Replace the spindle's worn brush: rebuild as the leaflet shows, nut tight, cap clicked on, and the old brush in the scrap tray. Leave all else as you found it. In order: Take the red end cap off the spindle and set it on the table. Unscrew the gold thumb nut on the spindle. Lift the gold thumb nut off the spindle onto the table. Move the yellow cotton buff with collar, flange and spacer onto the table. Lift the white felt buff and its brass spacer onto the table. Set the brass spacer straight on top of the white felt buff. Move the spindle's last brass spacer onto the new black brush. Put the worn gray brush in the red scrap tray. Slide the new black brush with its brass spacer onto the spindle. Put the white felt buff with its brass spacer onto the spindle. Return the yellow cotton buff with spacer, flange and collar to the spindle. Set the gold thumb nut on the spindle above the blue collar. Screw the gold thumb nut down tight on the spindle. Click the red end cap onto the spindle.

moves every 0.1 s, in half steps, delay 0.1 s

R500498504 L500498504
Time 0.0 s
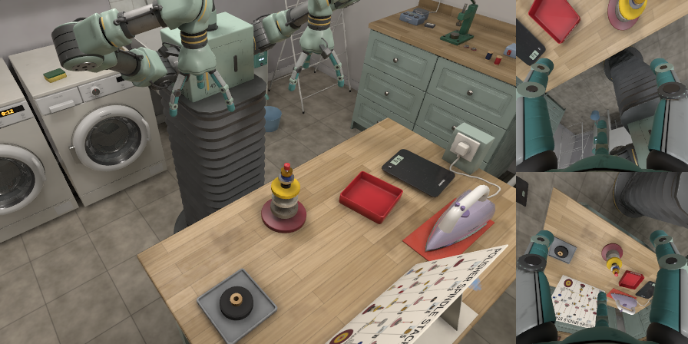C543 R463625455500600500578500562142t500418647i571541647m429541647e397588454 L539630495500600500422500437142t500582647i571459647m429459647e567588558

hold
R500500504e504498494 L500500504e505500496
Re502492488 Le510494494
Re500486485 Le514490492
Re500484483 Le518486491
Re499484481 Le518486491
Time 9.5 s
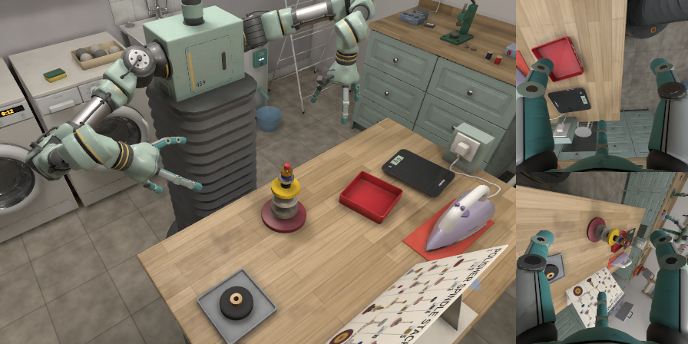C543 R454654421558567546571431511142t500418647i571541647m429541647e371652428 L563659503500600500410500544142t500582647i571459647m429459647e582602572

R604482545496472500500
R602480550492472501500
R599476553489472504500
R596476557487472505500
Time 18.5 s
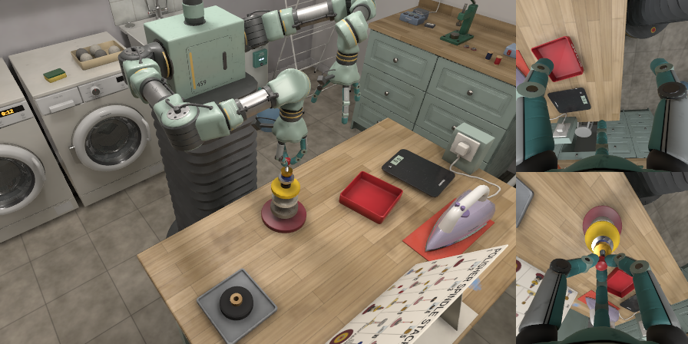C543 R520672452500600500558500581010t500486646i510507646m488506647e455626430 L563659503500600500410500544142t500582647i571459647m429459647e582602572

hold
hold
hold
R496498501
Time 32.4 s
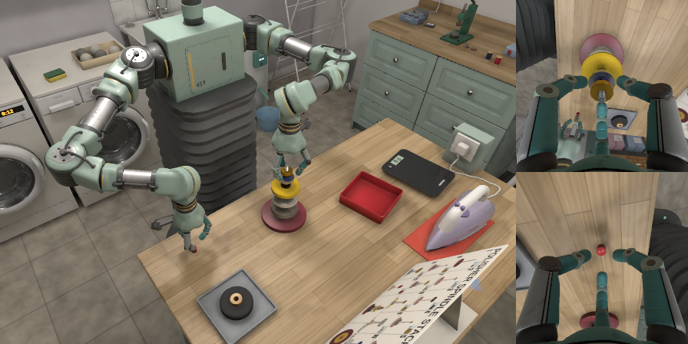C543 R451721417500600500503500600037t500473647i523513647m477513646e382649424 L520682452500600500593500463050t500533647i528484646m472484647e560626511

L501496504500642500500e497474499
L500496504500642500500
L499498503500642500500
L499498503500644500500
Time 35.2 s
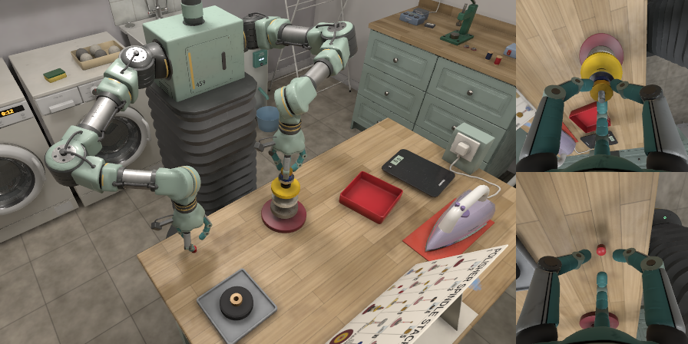C543 R451721417500600500503500600037t500473647i523513647m477513646e382649424 L520682452500600501414500551028t500522646i519489645m481490645e557610511

L501496502500362500500t500474485m532517477e506528500
L501496502499358498500i469519477
L501496504499356498500
L501494504499358498500
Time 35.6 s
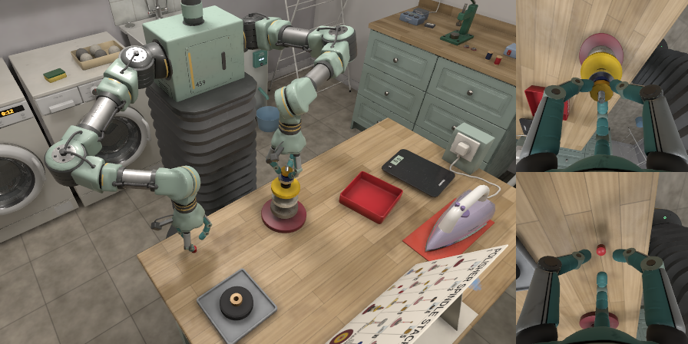C543 R451721417500600500503500600037t500473647i523513647m477513646e382649424 L520682452500600500403500476027t500521645i519489645m481490645e558614511

L501496504500358500500
L501496504500358500500
L501496504500356500500
L501494504500356500500
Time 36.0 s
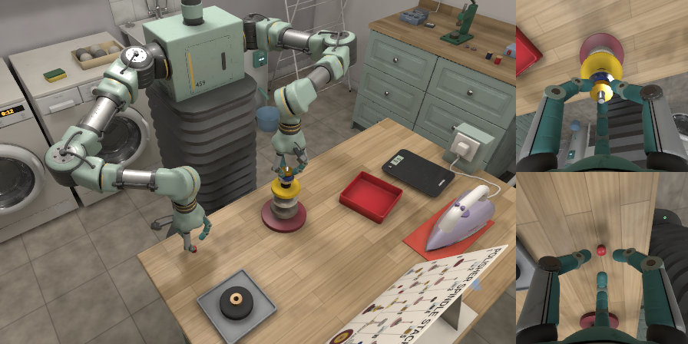C543 R451721417500600500503500600037t500473647i523513647m477513646e382649424 L520682452500600500452500412027t500521645i519489645m481490645e559617511

L501496504500356500500
L501496504500358500500e501532497
L500496504500358500500
L500496504500358500500m533516477
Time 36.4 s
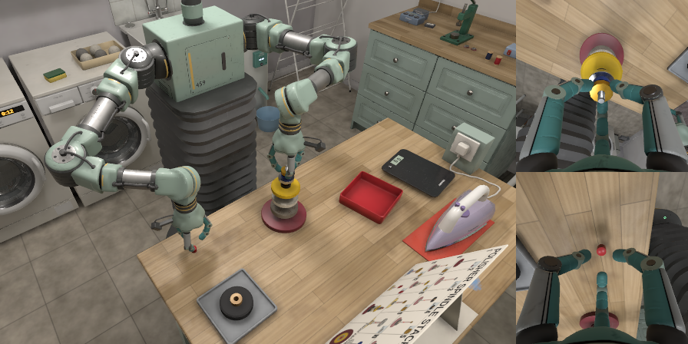C543 R451721417500600500503500600037t500473647i523513647m477513646e382650424 L520682452500600500533500406027t500521645i519489645m481490645e560622511

L500494504500358500500
L500494504500358500500
L500496504500358500500e498536494
L500496504500356500500
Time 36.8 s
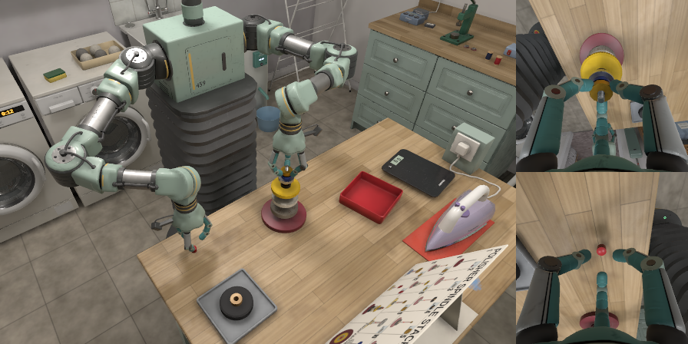C543 R451721417500600500503500600037t500473647i523513647m477513646e382649424 L521682452500600500592500460027t500521645i519489645m482489645e560627511

L500496504500356500500
L498494505500358500500
L498496505500358500500
L498494505500358500500
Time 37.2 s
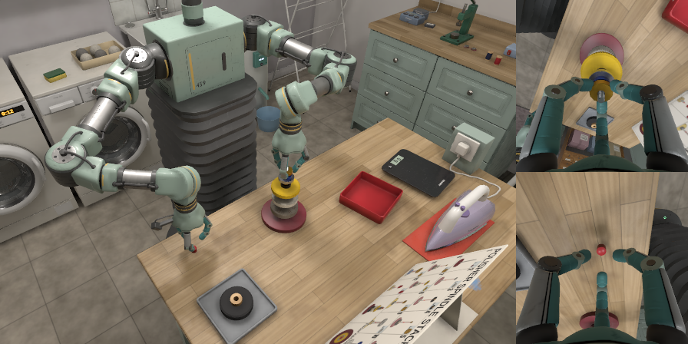C543 R451721417500600500503500600037t500473647i523513647m477513646e382649424 L521682452500600500591500541027t500521645i520489645m482489645e559633510

L497496503500364500500e488536492
L497496503500404500500
L499496503500448500500
hold
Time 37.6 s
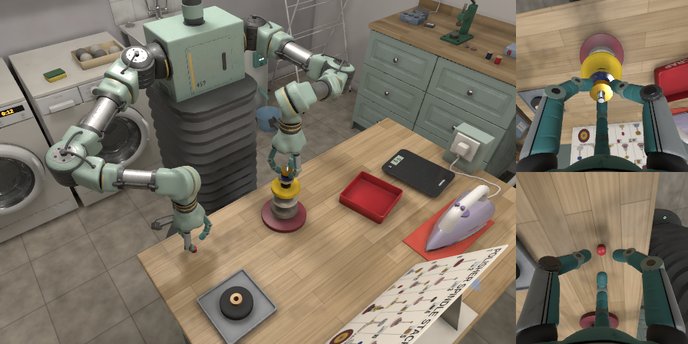C543 R451721417500600500503500600037t500473647i523513647m477513646e382649424 L521682452500600500542500591027t500521645i519489645m482489645e558638510

hold
hold
L499496503500504500500t500480490i475515484m525513485
Lt500493497i491505496m509505496
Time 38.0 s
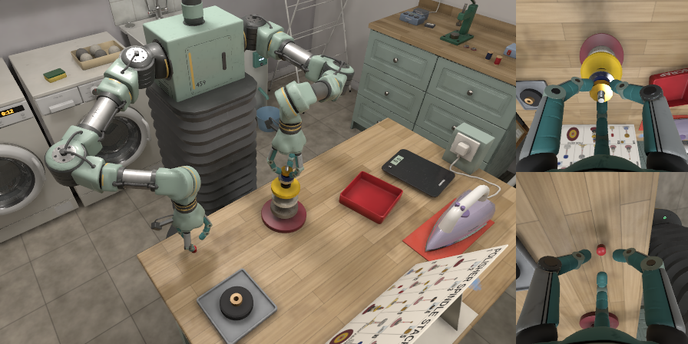C543 R451721417500600500503500600037t500473647i523513647m477513646e382649424 L521682452500600500539500592027t500521645i520489645m482489645e558638510

Lt500501500i501500500m499500500
L499496503500510500500t500502500i502499500m499499500
L500496504500548500500t500502500i502499500m498498500
L500496504500592500500t500503500i503498500m498497500
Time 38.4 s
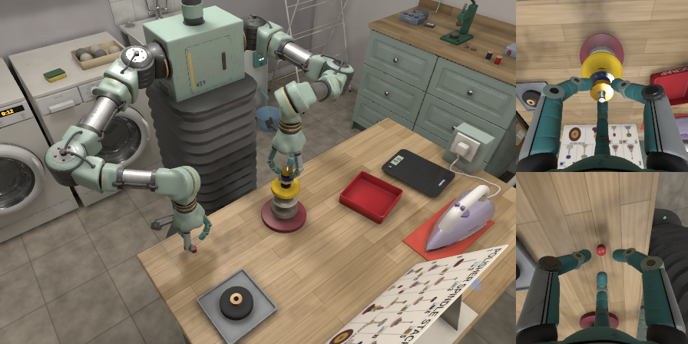C543 R451721417500600500503500600037t500473647i523513647m477513646e382649424 L520682452500600500546500589033t500525646i522488646m478489646e558637509

L501498504500628500500t500507500i506496500m493495500
L501498504500642500500i506496500m493495500e502470499
L501498504500646500500i504497501m495497501
L500496504498648501500t500502501
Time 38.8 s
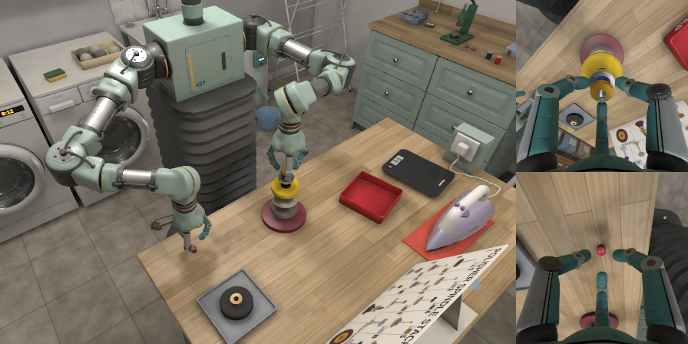C543 R451721417500600500503500600037t500473647i523513647m477513646e382649424 L521682452500600500595500531048t500532646i527484646m472484646e559631510

L500498504498648501500i501499501
L500498504500648500500
L501498504500648500500
L501496504500648500500
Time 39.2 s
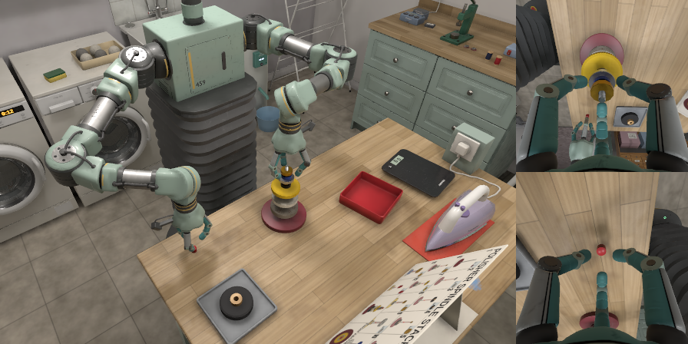C543 R451721417500600500503500600037t500473647i523513647m477513646e382649424 L521682452500600500585500448050t500533647i528483647m471483647e560625511

L501496502500648500500
L501496502500648500500
L499496503500648500500e495480498
L500496504500646500500
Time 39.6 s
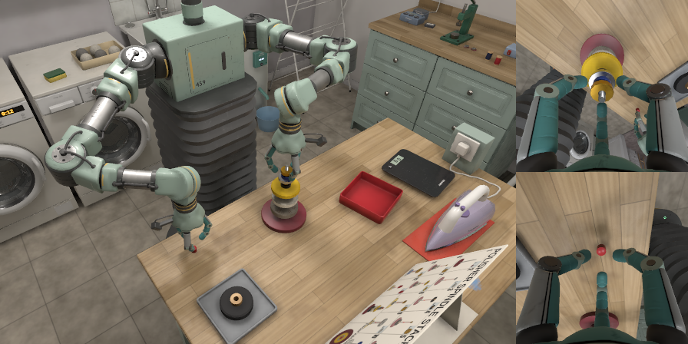C543 R451721417500600500503500600037t500473647i523513647m477513646e382649424 L521682452500600500516500401050t500533647i528483647m471483647e559619511

L500498504500646500500
L501498504500648500500
L501498504500648500500
L500498504501648502500
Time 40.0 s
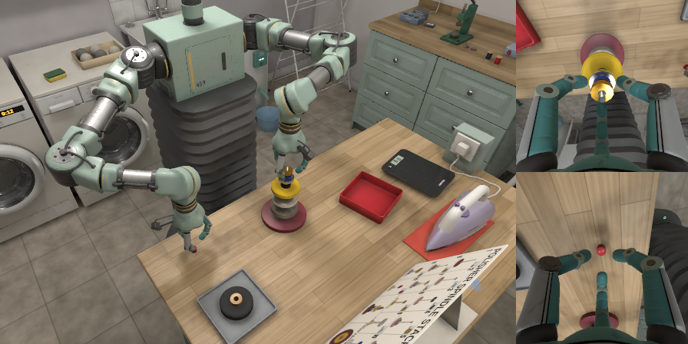C543 R451721417500600500503500600037t500473647i523513647m477513646e382649424 L521682452501600500436501423050t500533647i528483647m471483647e559615511

L500496504501648502500
L500496504501648502500
L501496502498648501500
L499498503498648501500
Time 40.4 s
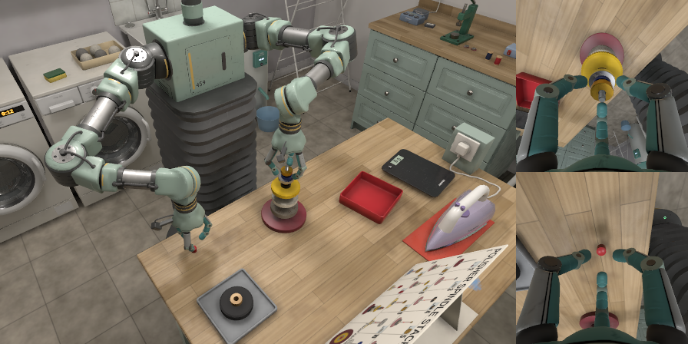C543 R451721417500600500503500600037t500473647i523513647m477513646e382649424 L520682452500600501400500499050t500533647i528483647m471483647e558611511

L501498504498648501500
L500498504500640500500
L501498504500600500500
hold
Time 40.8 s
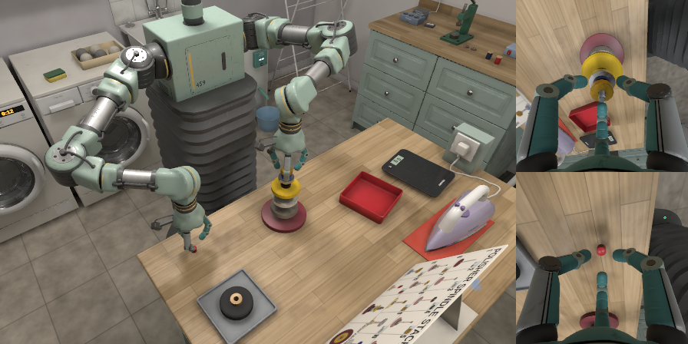C543 R451721417500600500503500600037t500473647i523513647m477513646e382649424 L520682452500600500430500571050t500533647i528483647m471483647e557608511

L501496504500516500500
hold
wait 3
L500500504
hold
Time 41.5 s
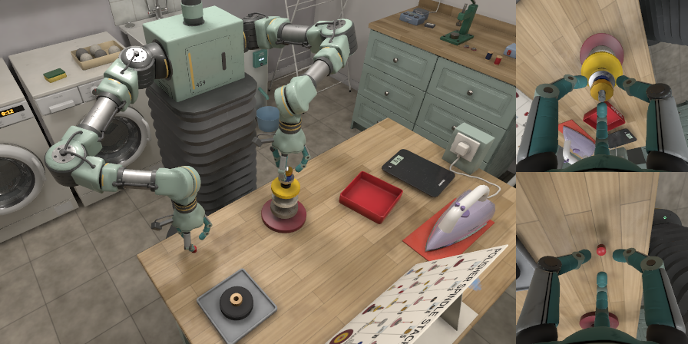C543 R451721417500600500503500600037t500473647i523513647m477513646e382649424 L521682452500600500435500576050t500533647i528483647m471483647e557608511

hold
hold
hold
Lt500491500i493505500m508505500
L500498504500498500500t500487500i489506500m511506500
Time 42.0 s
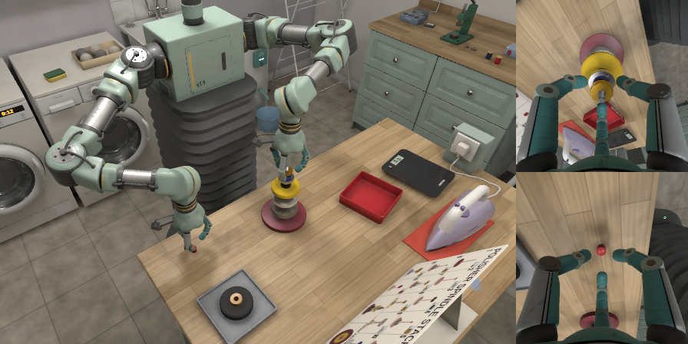C543 R451721417500600500503500600037t500473647i523513647m477513646e382649424 L520682452500600500435500576049t500532647i528484647m472484647e557608511

Lt500488500i489506500m511506500
Lt500492497i490506496m510506496
Lt500485492i480512488m519511489
L501498504500492500500t500484491i479513487m520512487
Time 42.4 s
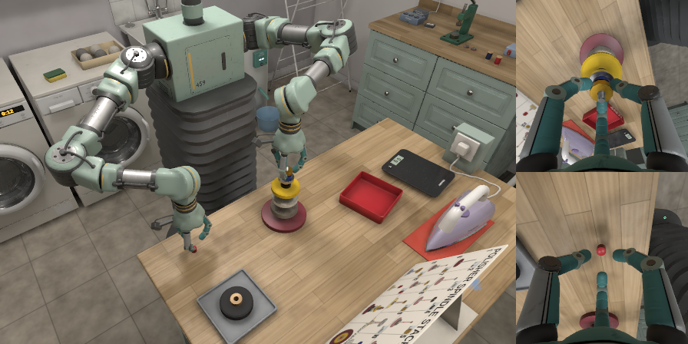C543 R451721417500600500503500600037t500473647i523513647m477513646e382649424 L520682452500600500434500575030t500522647i521488647m480488647e557608511

L501496504500454500500t500486493i481511489m517510490
L500494504500408500500t500485493i480511489m518511490e503520497
L500494504500372500500t500484492i478511488m520512489
L500494504500356500500t500483492i477512487m520513488
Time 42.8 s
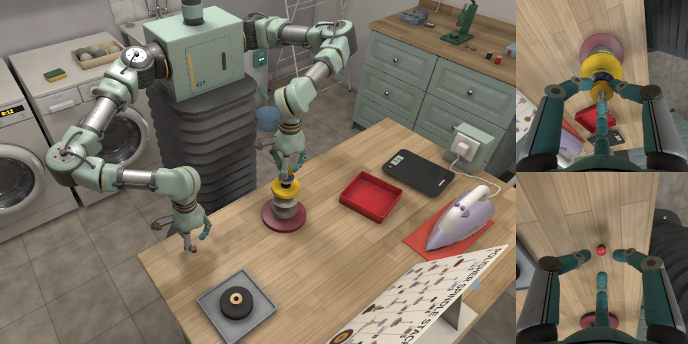C543 R451721417500600500503500600037t500473647i523513647m477513646e382649424 L520682452500600501414500552029t500521646i521489646m481489646e558610511

L500494504500354500500t500482491i475513486m522514487
L500494504499352498500t500479489i472514483m525516484
L500494504499352498500t500477487i470516480m527517481
L500494504500352500500t500476487i468516479m529518480
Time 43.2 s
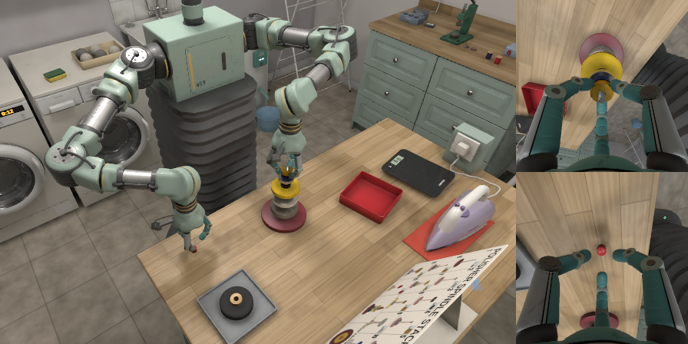C543 R451721417500600500503500600037t500473647i523513647m477513646e382649424 L520682452500600500405500470028t500521646i520489646m481489646e558613511

L500494504500352500500
L500494506500352500500i468517478m529518479
L500494506500352500500e504530499
L500494506500352500500
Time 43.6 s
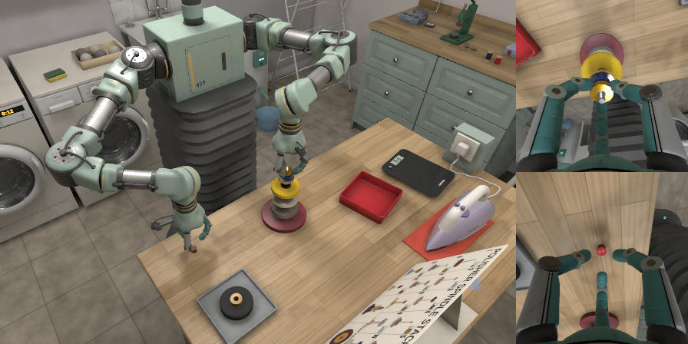C543 R451721417500600500503500600037t500473647i523513647m477513646e382649424 L520682452500600500461500408028t500521646i520489646m481489646e559617511

L500494504500352500500
L500494504500352500500i469515479
L500494504500352500500
L500494504500352500500e498534494
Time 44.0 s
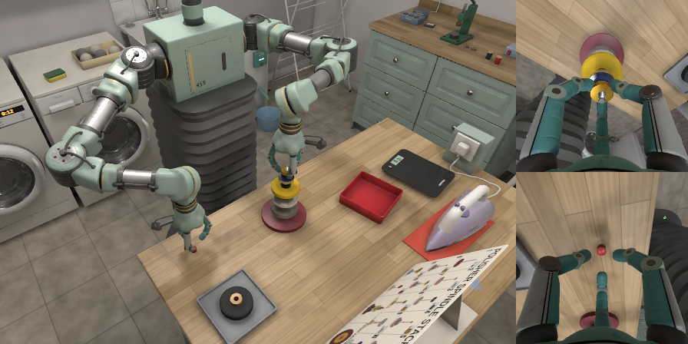C543 R451721417500600500503500600037t500473647i523513647m477513646e382649424 L521682452500600500544500410028t500521646i520490646m481489646e560622511

L500494504500352500500
L500494504500352500500
L500494504500352500500
L500494504500352500500
